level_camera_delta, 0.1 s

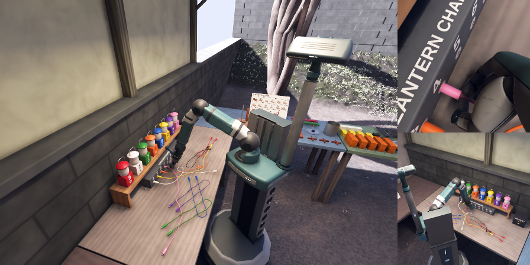R -220 971 1098, -57 72 -39, 24 60 76, 0, tips 17 38 104, 19 57 106, 7 44 70. Base. Camera 1752, 1 51 86, 100 -2 0

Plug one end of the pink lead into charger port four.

R500498501500500500514t500488504i498511502m500500501 B500500500
